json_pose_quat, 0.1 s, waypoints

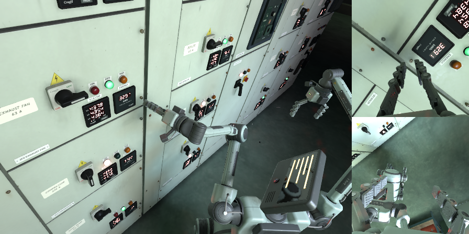R 467 -215 1165, 0 0 -100, 0 -100 0, 116. L 348 546 1254, 70 70 -14, -48 60 64, 25. Camera -320 511 1805, 74 -8 -67, -1 -99 12
{"right": {"position": [0.467, -0.215, 1.165], "rotation": [0.000, -1.000, 0.000, 0.000], "gripper": 0.116}, "left": {"position": [0.348, 0.546, 1.254], "rotation": [0.483, -0.035, 0.753, 0.445], "gripper": 0.025}}

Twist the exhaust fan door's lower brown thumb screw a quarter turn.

{"left": {"position": [0.352, 0.550, 1.256], "rotation": [0.520, -0.034, 0.708, 0.478]}}
